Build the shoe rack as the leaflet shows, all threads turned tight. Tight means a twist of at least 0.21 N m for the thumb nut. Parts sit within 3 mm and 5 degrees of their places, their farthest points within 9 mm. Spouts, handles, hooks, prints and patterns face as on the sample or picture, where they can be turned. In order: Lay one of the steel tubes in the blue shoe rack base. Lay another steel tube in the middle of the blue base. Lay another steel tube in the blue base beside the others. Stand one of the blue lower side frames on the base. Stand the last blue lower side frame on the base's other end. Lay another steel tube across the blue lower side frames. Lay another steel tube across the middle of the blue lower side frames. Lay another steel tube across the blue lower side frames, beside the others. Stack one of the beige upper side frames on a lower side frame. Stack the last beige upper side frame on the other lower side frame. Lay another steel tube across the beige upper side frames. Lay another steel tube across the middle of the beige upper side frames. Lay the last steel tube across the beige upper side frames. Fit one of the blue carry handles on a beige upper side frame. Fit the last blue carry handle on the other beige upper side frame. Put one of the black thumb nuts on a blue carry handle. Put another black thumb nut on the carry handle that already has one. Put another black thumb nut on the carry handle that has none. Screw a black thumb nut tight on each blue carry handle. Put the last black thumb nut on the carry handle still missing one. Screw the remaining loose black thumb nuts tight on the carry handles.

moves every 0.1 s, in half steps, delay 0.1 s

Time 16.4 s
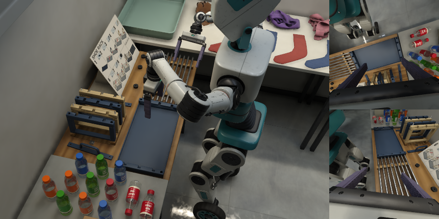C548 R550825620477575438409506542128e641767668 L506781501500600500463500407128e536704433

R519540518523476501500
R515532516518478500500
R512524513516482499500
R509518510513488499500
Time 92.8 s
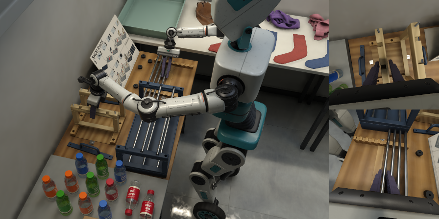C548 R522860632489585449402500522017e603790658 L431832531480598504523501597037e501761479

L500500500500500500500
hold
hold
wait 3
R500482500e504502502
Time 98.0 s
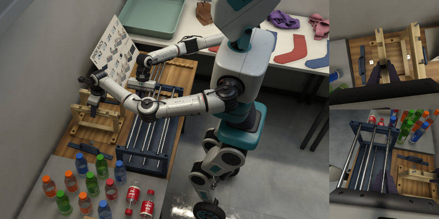C548 R487824524490585449402500519012e551779605 L431832531481598504523500597023e501761479

R500502500
hold
hold
R500502500500500500510
R500502500500500500506
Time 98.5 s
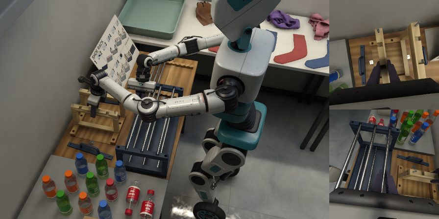C548 R487824524490585449402500519012e551779605 L431832531481598504523500597023e501761479

hold
hold
hold
hold
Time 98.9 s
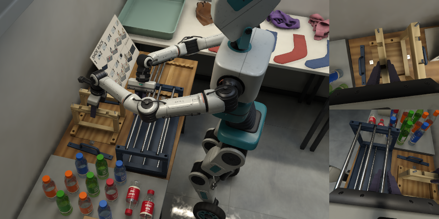C548 R487824524490585449402500519018e551779605 L431832531481598504523500597023e501761479

R500492500 L500492500
R500476500 L500476500
R504464513 L503458503
R511462536 L508444506
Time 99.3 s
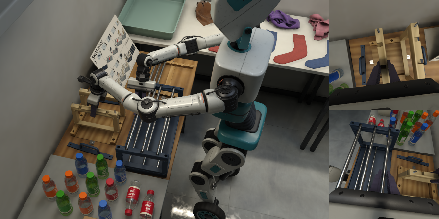C548 R487820525490585449402500519018e551777606 L432828531481598504523501597023e500759478

R516470563e513506550 L519430515
R521480586 L534420526
R526488598499502499500 L545416535500498500500
R528490601 L547416538
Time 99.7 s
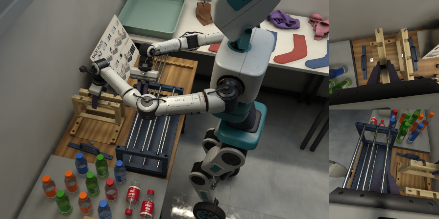C548 R491815542489585448402500520018e555779621 L438811536480598504522501598023e500753476

R527492599 L549414540
R527494599501500499500 L549414540
R527494599 L553418538
R527498599 L562424536501498499500
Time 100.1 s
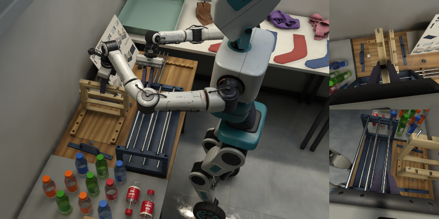C548 R497813564489585449402500521018e565780637 L449793545480598504522501598023e499745479

R527508599e549508552 L575436533
R526520598 L586452525e501474499
R524534593 L597472515e504470486
R523544589 L603490507e506466476
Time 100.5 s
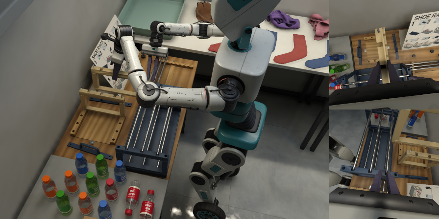C548 R502816583489585449402500521018e576783648 L465782550480598504521500598023e500739478

R522550588500502500500 L606502505499498499500e505470479
R522554585 L606508505e503482489
R523554586 L605508503e502490496
R522554588 L600508501500500497500e504476499
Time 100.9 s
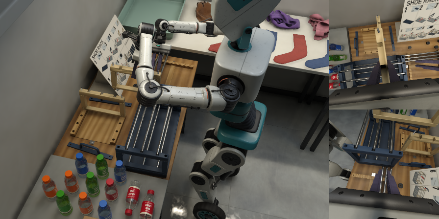C548 R507827602489585448402500521018e588785655 L488783551480598504520501598023e501734476

R522552588 L588506502e504476502
R523554586501502499500 L569506503e502486509
R522552585 L551504503
R521550581 L537504502
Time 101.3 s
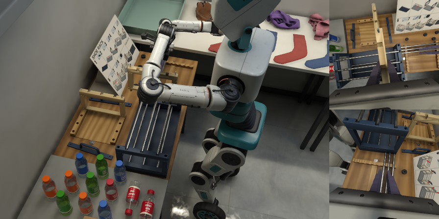C548 R512839621489585449402500522018e596785658 L505784552480598504520500598023e501730477

R516546566 L523502501
R510546542
R506540522
R501534507
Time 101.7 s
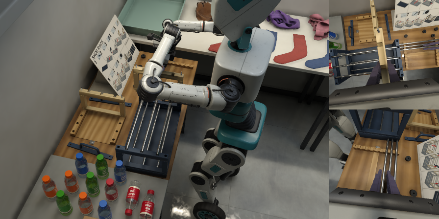C548 R515849633488585449402500522018e597787658 L509784552480598504520500598023e501730478

R501522501 L500498500500498500500
R500510500
hold
hold
